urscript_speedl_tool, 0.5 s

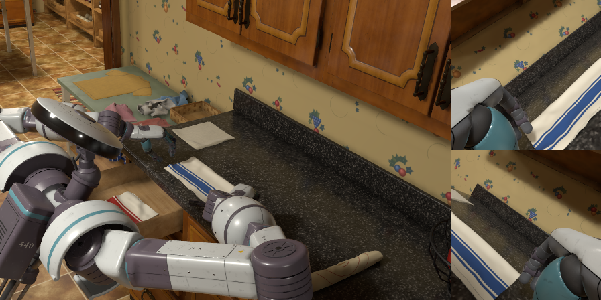R 120 986 1403, 23 89 38, 47 -45 76, 27, tips 21 34 153, 30 82 155, 6 82 155. L -173 990 1771, 42 88 20, -84 46 -27, 29, tips 21 -33 153, 30 -83 155, 6 -82 155. Base. Camera 1957, 3 47 88, 100 -6 0

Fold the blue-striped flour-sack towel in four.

speedl(in_tool([-0.079, 0.000, -0.063, 0.08, 0.01, -0.04]), a=5) # right
rq_move(186) # right
set_thumb([0.000, -0.005, 0.000]) # right
set_index([0.000, 0.003, 0.000]) # right
set_middle([0.000, 0.004, 0.000]) # right
speedl(in_tool([-0.004, -0.022, -0.033, -0.08, 0.09, 0.22]), a=5) # left
rq_move(178) # left
set_thumb([0.000, 0.005, 0.000]) # left
set_index([0.000, -0.004, -0.001]) # left
set_middle([0.000, -0.005, 0.000]) # left
set_base([0.000, 0.000, 0.000])
